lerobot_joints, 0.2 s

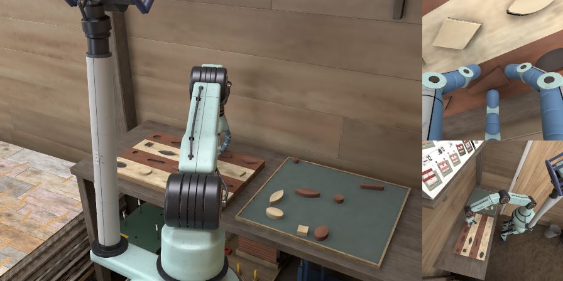R joints -27 58 55 -4 61 -7, 578 306 56, 1 0 -100, 81 59 0, 36, tips 0 -26 147, 23 13 147, -23 13 147. Torso joints 286. Base. Camera -691 -475 904, 74 47 -48, 52 -85 -3
{"j1.pos": -27.3, "j2.pos": 57.5, "j3.pos": 55.2, "j4.pos": -4.1, "j5.pos": 60.7, "j6.pos": -6.9, "grip.pos": 26, "thumb_x.pos": 0.0, "thumb_y.pos": -26.1, "thumb_z.pos": 147.1, "index_x.pos": 22.7, "index_y.pos": 13.4, "index_z.pos": 146.8, "middle_x.pos": -22.6, "middle_y.pos": 13.4, "middle_z.pos": 147.0, "t1.pos": 285.8, "forward.pos": 0.0, "left.pos": 0.0, "turn_left.pos": 0.0}

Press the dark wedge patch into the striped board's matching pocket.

{"j1.pos": -27.6, "j2.pos": 56.0, "j3.pos": 58.9, "j4.pos": -4.2, "j5.pos": 58.6, "j6.pos": -6.4, "grip.pos": 26, "thumb_x.pos": 0.0, "thumb_y.pos": -26.2, "thumb_z.pos": 147.1, "index_x.pos": 22.4, "index_y.pos": 13.3, "index_z.pos": 146.8, "middle_x.pos": -22.1, "middle_y.pos": 13.3, "middle_z.pos": 147.0, "t1.pos": 285.8, "forward.pos": 0.0, "left.pos": 0.0, "turn_left.pos": 0.0}
